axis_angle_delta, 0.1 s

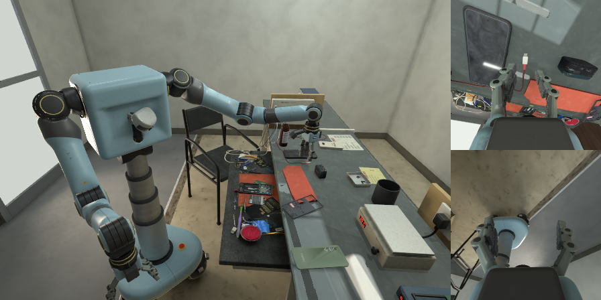R 513 -241 34, -1 0 -100, 0 -100 0, 104. L 491 639 116, 0 1 -100, 90 -44 0, 38. Camera 1007 -306 732, -66 56 -49, 65 76 -1

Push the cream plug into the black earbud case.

left position: -0.1 0.0 -0.5; rotation: -0.10 0.16 0.98 1.1
